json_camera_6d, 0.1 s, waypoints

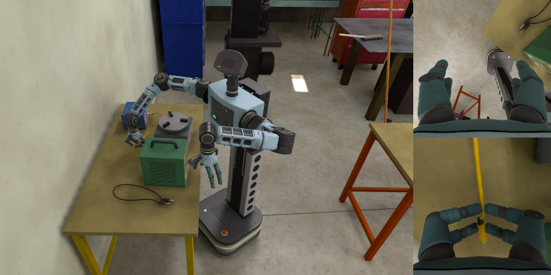R -457 59 1866, -1 78 63, 92 25 -30, 1, tips 19 -7 109, 19 10 109, -19 11 108, -19 -13 108. L 2 156 1217, -1 78 63, -58 -52 63, 112, tips 19 66 131, 19 -66 131, -19 -66 131, -19 66 131. Base. Camera 1268, 1 -78 -63
{"right": {"position": [-0.457, 0.059, 1.866], "rotation": [0.385, -0.577, 0.720, 0.923, 0.247, -0.295], "gripper": 0.001, "thumb": [0.019, -0.007, 0.109], "index": [0.019, 0.010, 0.109], "middle": [-0.019, 0.011, 0.108], "ring": [-0.019, -0.013, 0.108]}, "left": {"position": [0.002, 0.156, 1.217], "rotation": [-0.814, 0.362, -0.454, -0.581, -0.515, 0.630], "gripper": 0.112, "thumb": [0.019, 0.066, 0.131], "index": [0.019, -0.066, 0.131], "middle": [-0.019, -0.066, 0.131], "ring": [-0.019, 0.066, 0.131]}, "base": [0.000, 0.000, 0.000]}

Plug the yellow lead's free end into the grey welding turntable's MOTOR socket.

{"right": {"position": [-0.456, 0.054, 1.868], "rotation": [0.397, -0.575, 0.715, 0.918, 0.249, -0.309], "gripper": 0.000, "thumb": [0.019, 0.005, 0.098], "index": [0.019, -0.008, 0.093], "middle": [-0.019, -0.005, 0.094], "ring": [-0.019, 0.005, 0.094]}, "left": {"position": [0.002, 0.156, 1.216], "rotation": [-0.814, 0.362, -0.454, -0.581, -0.516, 0.630], "gripper": 0.112, "thumb": [0.019, 0.066, 0.131], "index": [0.019, -0.066, 0.131], "middle": [-0.019, -0.066, 0.131], "ring": [-0.019, 0.066, 0.131]}, "base": [0.000, -0.001, 0.000]}
